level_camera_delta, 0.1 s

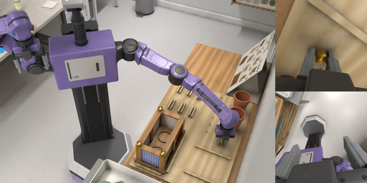R -432 854 974, 0 100 0, -98 0 -21, 94. L 429 1427 1003, 0 100 0, -100 0 7, 26. Base. Camera 1454, -1 72 70, 100 1 0

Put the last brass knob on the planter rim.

R500500500 L498479501500497500474 B500500500
